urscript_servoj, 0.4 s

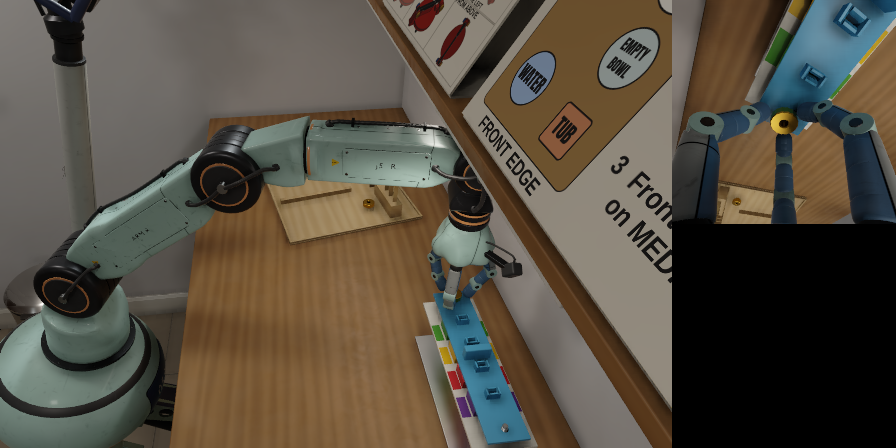R joints 14 35 44 3 90 166, 591 -143 134, 0 0 -100, -100 1 0, 30, tips 0 -24 147, 20 12 147, -20 11 147. Torso joints 129. Base. Camera 319 -726 756, 10 78 -62, 99 -13 0
servoj([0.2517, 0.6047, 0.7645, 0.0545, 1.5702, 2.9035])
rq_move(200)
set_thumb([0.000, -0.024, 0.147])
set_index([0.020, 0.012, 0.147])
set_middle([-0.020, 0.011, 0.147])
set_torso([0.129])
set_base([0.000, 0.000, 0.0000])

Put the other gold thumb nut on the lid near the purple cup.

servoj([0.2537, 0.5577, 0.8482, 0.0596, 1.4943, 2.9081])
rq_move(186)
set_thumb([0.000, -0.027, 0.147])
set_index([0.023, 0.013, 0.147])
set_middle([-0.025, 0.014, 0.147])
